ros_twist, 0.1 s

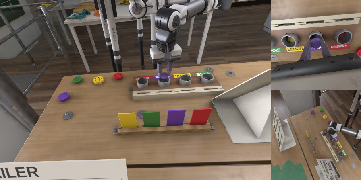R 652 -79 87, -1 1 -100, -24 -97 0, 29. Base. Camera 1087 -356 478, -70 22 -68, 38 92 -9

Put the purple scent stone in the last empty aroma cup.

twist: {linear: {x: 0.001, y: 0.000, z: -0.036}, angular: {x: 0.00, y: 0.00, z: 0.00}}
gripper: {position: 0.000}
cmd_vel: {linear: {x: 0.000, y: 0.000}, angular: {z: 0.00}}
